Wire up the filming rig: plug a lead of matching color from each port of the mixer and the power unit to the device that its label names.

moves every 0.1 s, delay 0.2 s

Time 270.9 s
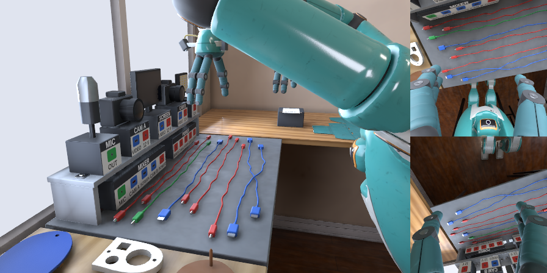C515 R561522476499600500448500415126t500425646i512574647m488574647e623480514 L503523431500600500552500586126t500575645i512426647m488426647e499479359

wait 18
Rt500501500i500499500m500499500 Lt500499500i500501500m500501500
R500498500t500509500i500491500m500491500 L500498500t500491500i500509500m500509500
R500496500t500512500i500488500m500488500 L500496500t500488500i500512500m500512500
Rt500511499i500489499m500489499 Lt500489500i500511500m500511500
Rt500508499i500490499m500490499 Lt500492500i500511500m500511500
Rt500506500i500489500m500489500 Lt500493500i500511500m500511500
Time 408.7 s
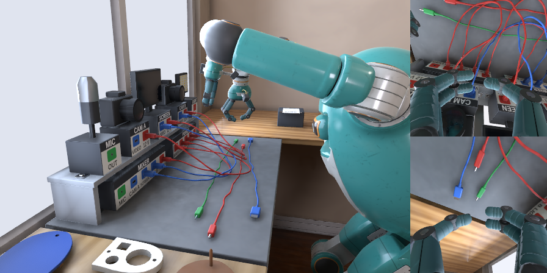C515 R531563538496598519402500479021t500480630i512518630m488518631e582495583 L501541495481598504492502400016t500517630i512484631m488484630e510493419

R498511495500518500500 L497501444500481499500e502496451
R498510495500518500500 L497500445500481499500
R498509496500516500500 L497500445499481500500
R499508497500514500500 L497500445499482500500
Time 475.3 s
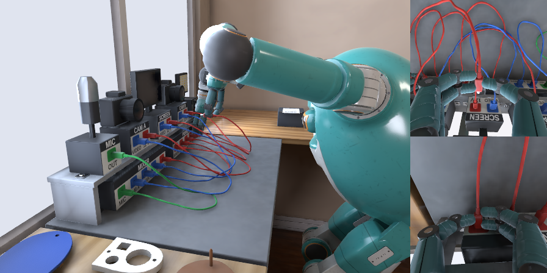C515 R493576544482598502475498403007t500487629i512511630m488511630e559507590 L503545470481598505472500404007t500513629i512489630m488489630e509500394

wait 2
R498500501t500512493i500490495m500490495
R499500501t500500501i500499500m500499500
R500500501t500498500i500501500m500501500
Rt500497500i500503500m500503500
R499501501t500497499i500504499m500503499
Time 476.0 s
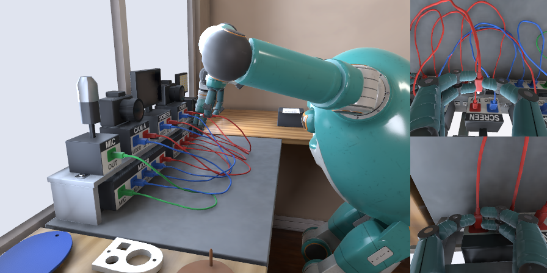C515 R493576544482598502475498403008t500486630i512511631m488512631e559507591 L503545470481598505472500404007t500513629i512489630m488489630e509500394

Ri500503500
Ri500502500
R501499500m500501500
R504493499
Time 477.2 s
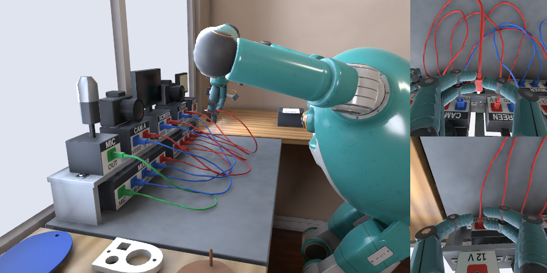C515 R509563541481598502475498403016t500483630i512516631m488515630e567498595 L507545488482598505471500404007t500513629i512489630m488489630e505500410

R537478537501501500500 L512498553501501500500
R536479538 L512497553
R535480537501501500500 L512497553501501499500
R533481535 L511498552
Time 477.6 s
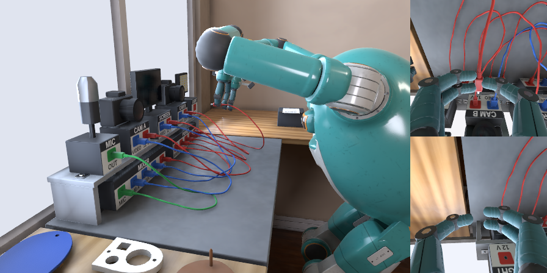C515 R526553556481598504473499404016t500483630i512516631m488515630e586495605 L513543511483598506471501404007t500513629i512489630m488489630e505497434

R529484530501501499500 L508501550
R521488522 L496507543
R514492514 L483513533e512507527
R506496507 L474518520i500520485e506509516
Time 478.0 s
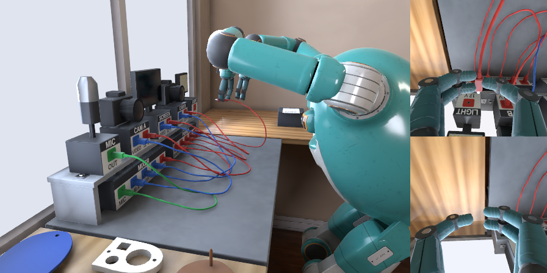C515 R540546570481598505472500404016t500483630i512516631m488515630e608495611 L517543534484598506470501405007t500513629i512489630m488489630e512498456

L473518511e502509509
L477515506
L484509504
L492505502
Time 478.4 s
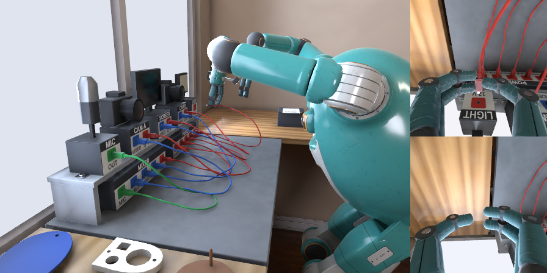C515 R542544572482598505472500404016t500483630i512516631m488515630e614496611 L506550542484599506470501405007t500513629i512489630m488489630e516501464

hold
hold
hold
Rt500492500i500509500m500509500 L494500501500500501500
Rt500484502i500517501m500517501 L488500503
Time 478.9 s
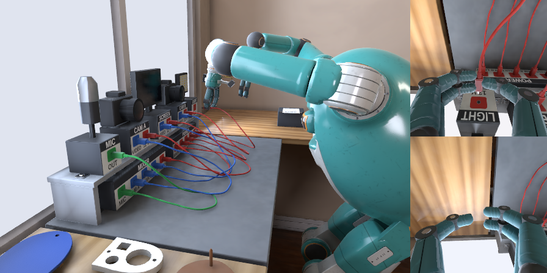C515 R542544572482598505472500404016t500483630i512516631m488515630e614496611 L503552543484598507470502405007t500513629i512489630m488489630e516503465

Rt500485502m500516502 L486500504500499501500
Rt500490501i500510501 L487500503501499501500
L490500502
L493500502500500501500
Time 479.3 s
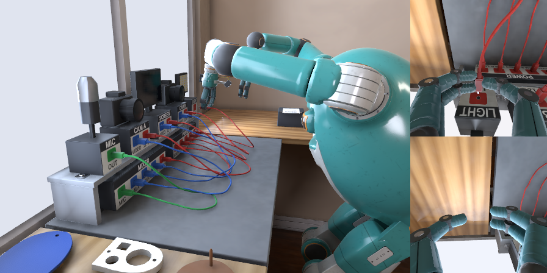C515 R542544572482598505472500404042t500470631i512529631m488529631e614496611 L499552544483598507470502404007t500513629i512489630m488489630e517504466

L494500502
L493500502
L491501502
L490501502
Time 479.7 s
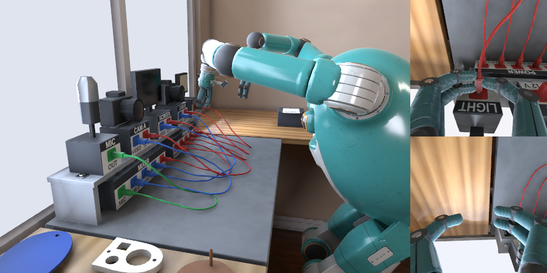C515 R542544572482598505472500404050t500466631i512533632m488533632e614496611 L496552545482598507470502405007t500513629i512489630m488489630e517504468

L489501502
L489502502
Lt500479484i500517490
hold
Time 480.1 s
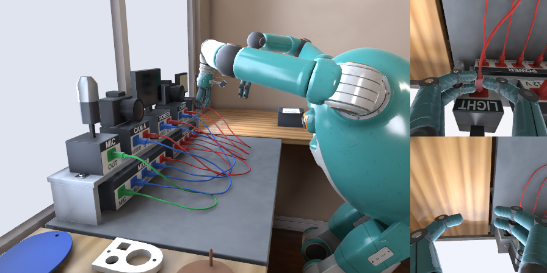C515 R542544572482598505472500404050t500466631i512533632m488533632e614496611 L495552545482598507470502405007t500513630i512489630m488489630e518504469

L495501500
L498501500
hold
L498501500
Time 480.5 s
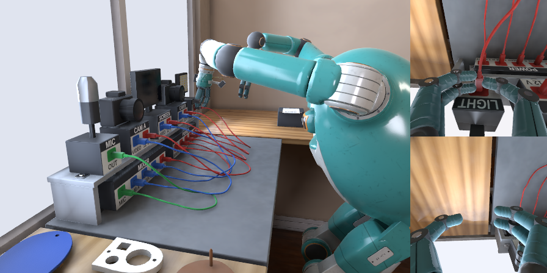C515 R542544572482598505472500404050t500466631i512533632m488533632e614496611 L494552546481598508470502404007t500513630i512489630m488489630e518504469

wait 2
L499501500t500489493i500509496m500510495
L500500501t500500501i500501500m500501500
Lt500502500i500499500m500499500
Lt500503500i500497500m500497500
Lt500503499i500496499m500496499
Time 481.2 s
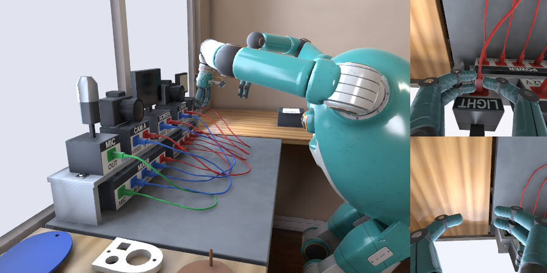C515 R542544572482598505472500404050t500466631i512533632m488533632e614496611 L494552546481598508470502404009t500514630i512489630m488489631e518504469

L500501500t500507499i500491500m500491499
Lt500515501i500484501m500484500
L501499500t500516502i500483503m500483502
L503493499i500487502
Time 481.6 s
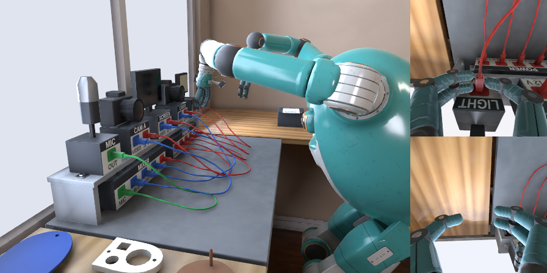C515 R542544572482598505472500404050t500466631i512533632m488533632e614496611 L494552546481598508471502404021t500520629i512482630m488482630e518504469

R500500498 L507487498t500505500
R500498491 L513482496
R499495482 L520481494i500499500
R497493470e477489495 L528482488e495485486
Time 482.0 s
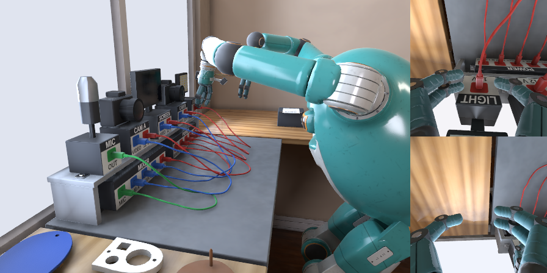C515 R542544571482598505472500404050t500466631i512533632m488533632e613496611 L498547545481598508470502404049t500534631i512467632m488468632e518502468

R496491460 L532484481e492486480
R496490455 L524488467e486489469
R497491456 L514494455e481496459
R497491461 L507496448e481496451
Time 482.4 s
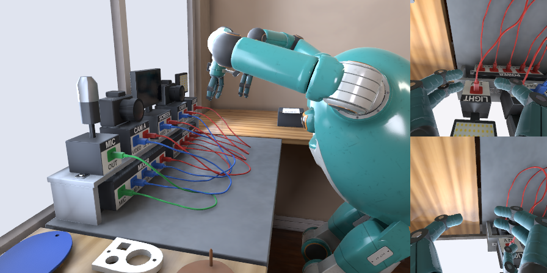C515 R541541558482598505472500404050t500466631i512533632m488533632e604492609 L508541538481598508470502404050t500534631i512467632m488468632e516497462

R497493468 L504497446
R498495478 L504497446
R499497486 L504497446
R500498493 L503498446499499499500
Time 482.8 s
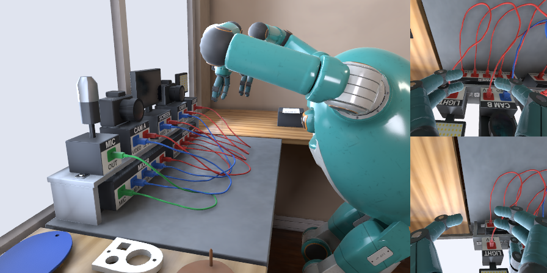C515 R539538542482598506472500404050t500466631i512533632m488533632e589487603 L511539516481598508471502404050t500534631i512467632m488468632e508495443

L503498447
L504497446e503497449
L504496446e507497448
R500500500 L503497446498500499500e510499448
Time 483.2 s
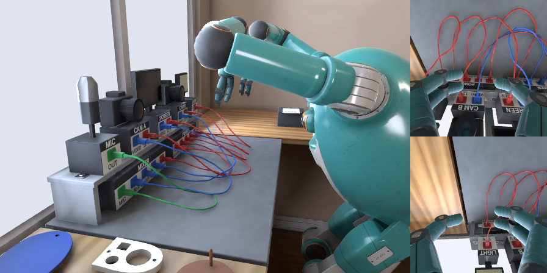C515 R539537539482598505472500404050t500466631i512533632m488533632e586485601 L513539493481598507471502404050t500534631i512467632m488468632e505496421

L503498447e514500449
L503497452
L503498459
L502498470
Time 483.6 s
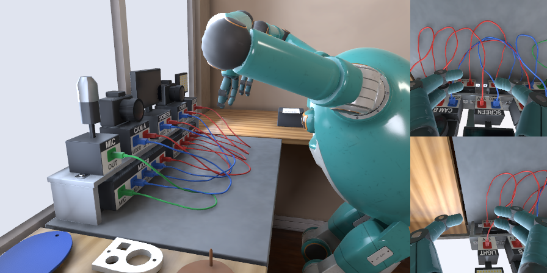C515 R539537539482598505472500404050t500466631i512533632m488533632e586485601 L514537470482598506471501404050t500534631i512467632m488468632e509495398

L501499481
L501500491
L500500497
hold
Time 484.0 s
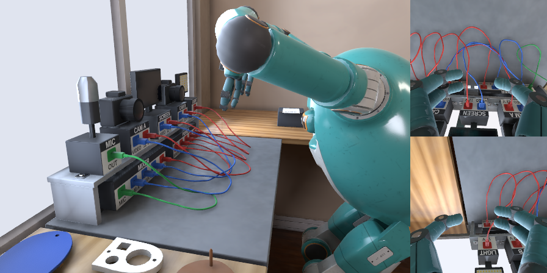C515 R539537539482598505472500404050t500466631i512533632m488533632e586486601 L515537458482598506471500404050t500534631i512467632m488468632e515496383

hold
hold
hold
hold
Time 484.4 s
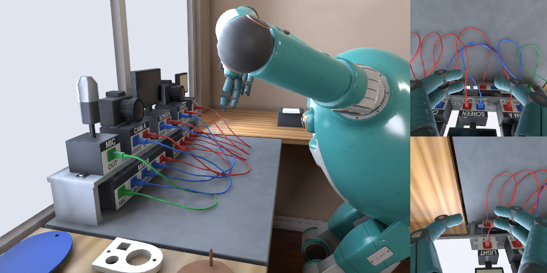C515 R539537539482598505472500404050t500466631i512533632m488533632e586486601 L515537458482598505471500404050t500534631i512467632m488468632e515496383

hold
hold
hold
hold
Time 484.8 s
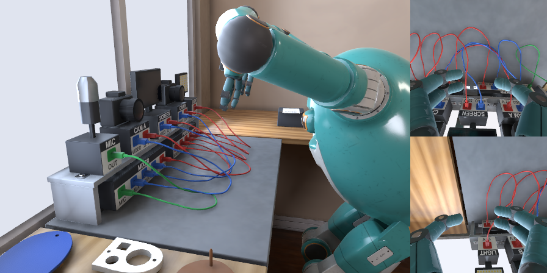C515 R539537539482598505472500404050t500466631i512533632m488533632e586486601 L515537458482598505471500404050t500534631i512467632m488468632e515496383

done
